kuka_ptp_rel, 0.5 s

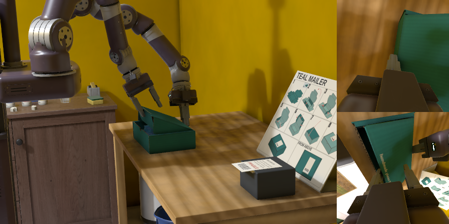R joints -45 30 38 96 -85 22 35, 399 31 912, 41 -12 -90, 91 6 41, 59. L joints -7 56 42 44 37 44 -109, 530 41 842, -4 -42 -91, -100 -2 5, 0. Torso joints 779. Base. Camera -13 -1885 1322, 24 95 -21, 97 -25 -4

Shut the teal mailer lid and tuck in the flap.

R: PTP_REL {A1 3.73, A2 14.38, A3 -21.36, A4 6.43, A5 28.61, A6 -4.49, A7 -30.39}
R: GRIP(58.2)
L: PTP_REL {A1 0.02, A2 -0.06, A3 0.06, A4 0.04, A5 0.03, A6 -0.02, A7 -0.06}
